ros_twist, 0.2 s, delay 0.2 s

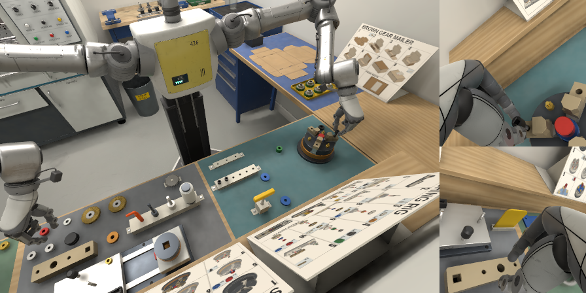R 474 -614 170, 0 1 -100, 71 -70 0, 10, tips 16 33 135, 17 71 136, 7 47 81, -11 43 71. L 594 439 129, -6 -2 -100, -99 12 5, 4, tips 16 -35 134, 17 -62 136, 7 -49 68, -11 -46 60. Camera 897 -240 732, -60 27 -75, 47 88 -6

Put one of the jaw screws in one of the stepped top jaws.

right_twist: {linear: {x: 0.000, y: 0.000, z: 0.000}, angular: {x: 0.00, y: 0.00, z: 0.00}}
right_gripper: {position: 0.011}
right_thumb: {thumb_x: 0.000, thumb_y: 0.000, thumb_z: 0.000}
right_index: {index_x: 0.000, index_y: 0.000, index_z: 0.000}
right_middle: {middle_x: 0.000, middle_y: 0.000, middle_z: 0.000}
right_ring: {ring_x: 0.000, ring_y: 0.000, ring_z: 0.000}
left_twist: {linear: {x: -0.002, y: 0.000, z: -0.021}, angular: {x: 0.00, y: 0.00, z: 0.00}}
left_gripper: {position: 0.000}
left_thumb: {thumb_x: 0.000, thumb_y: 0.000, thumb_z: 0.000}
left_index: {index_x: 0.000, index_y: 0.000, index_z: 0.000}
left_middle: {middle_x: 0.000, middle_y: 0.000, middle_z: 0.000}
left_ring: {ring_x: 0.000, ring_y: 0.000, ring_z: 0.000}
